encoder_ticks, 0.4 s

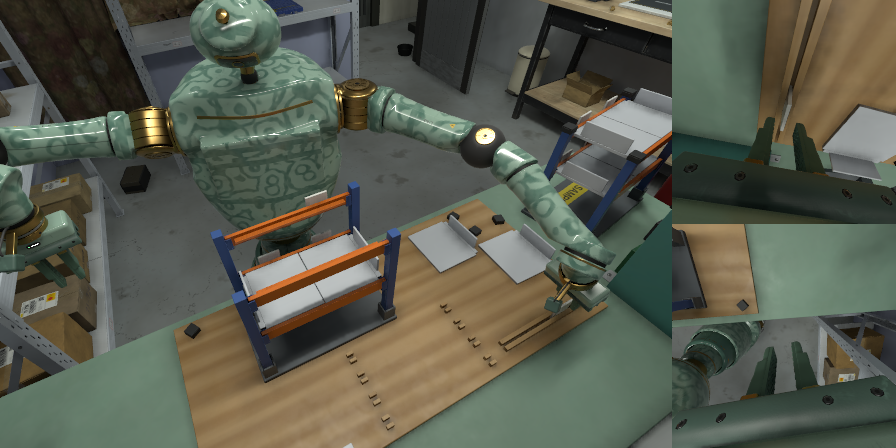R joints 143 76 -116 116 -118 125 -29, 392 -381 295, 0 0 -100, 41 -91 0, 21. L joints 97 50 -118 41 -114 86 -106, 538 622 80, -9 33 -94, -96 -26 0, 25. Torso joints 302. Base. Camera 883 43 813, -69 11 -71, 20 98 -5
3674,2909,723,3369,711,3473,1721,21,3152,2616,703,2509,752,3029,842,25,302,0,0,2048

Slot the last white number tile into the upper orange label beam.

3674,2909,723,3369,711,3473,1721,21,3102,2592,721,2461,774,2996,840,25,302,0,0,2048
